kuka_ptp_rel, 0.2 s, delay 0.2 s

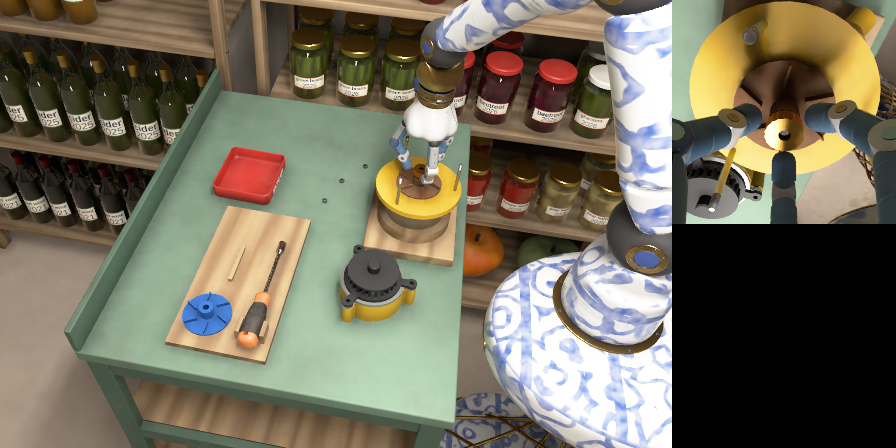R joints 18 19 -23 120 11 43 144, 362 -239 152, 1 0 -100, -98 22 -1, 34, tips 0 -25 146, 22 12 147, -22 12 146. Torso joints 587. Base. Camera 386 595 879, 10 -67 -73, -98 -18 3

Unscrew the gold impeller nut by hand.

GRIP(24.7)
SET_thumb({thumb_x 0.0, thumb_y 4.0, thumb_z 0.0})
SET_index({index_x -3.7, index_y -1.6, index_z -0.1})
SET_middle({middle_x 3.3, middle_y -2.2, middle_z 0.1})
